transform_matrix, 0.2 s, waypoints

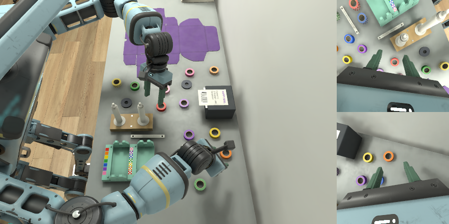R 741 -136 91, 49 30 -82, 50 -86 -1, 58. L 520 82 145, -12 -32 -94, -74 66 -13, 58. Base. Camera 574 -431 882, 0 52 -85, 100 -1 -1
right matrix: 0.711 0.503 0.490 0.741 0.407 -0.864 0.297 -0.136 0.573 -0.011 -0.820 0.091; gripper: 0.058
left matrix: -0.662 -0.739 -0.123 0.520 -0.679 0.662 -0.317 0.082 0.316 -0.126 -0.940 0.145; gripper: 0.058
base: 0.000 0.000 0.000

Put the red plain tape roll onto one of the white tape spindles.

right matrix: 0.709 0.501 0.497 0.772 0.405 -0.865 0.296 -0.109 0.578 -0.009 -0.816 0.068
left matrix: -0.548 -0.829 -0.115 0.524 -0.749 0.547 -0.375 0.090 0.374 -0.119 -0.920 0.129
